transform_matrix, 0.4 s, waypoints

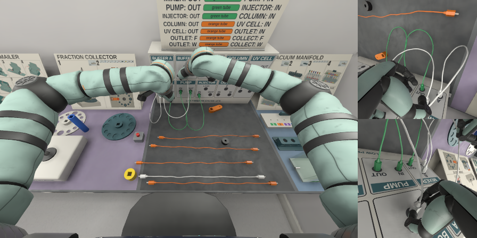R 671 -35 1078, 94 -17 -30, -3 82 -57, 3, tips 17 28 91, 16 48 92, 5 37 53. L 547 80 1032, 71 49 -51, 0 71 70, 13, tips 14 -21 90, 15 -58 91, 6 -37 62. Base. Head 0 46. Camera 125 0 1389, 62 0 -79, 0 -100 0
right matrix: -0.343 -0.034 0.939 0.671 -0.543 0.823 -0.168 -0.035 -0.767 -0.567 -0.301 1.078; gripper: 0.003; thumb: 0.017 0.028 0.091; index: 0.016 0.048 0.092; middle: 0.005 0.037 0.053
left matrix: -0.704 0.004 0.711 0.547 0.499 0.715 0.490 0.080 -0.506 0.699 -0.505 1.032; gripper: 0.013; thumb: 0.014 -0.021 0.090; index: 0.015 -0.058 0.091; middle: 0.006 -0.037 0.062
base: 0.000 0.000 0.000
head: 0.001 0.802

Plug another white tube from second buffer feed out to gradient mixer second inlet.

right matrix: -0.343 -0.034 0.939 0.671 -0.543 0.822 -0.169 -0.035 -0.766 -0.568 -0.301 1.078; gripper: 0.009; thumb: 0.017 0.023 0.091; index: 0.015 0.053 0.092; middle: 0.005 0.037 0.054
left matrix: -0.704 0.005 0.710 0.547 0.499 0.715 0.490 0.080 -0.505 0.699 -0.505 1.032; thumb: 0.013 -0.022 0.090
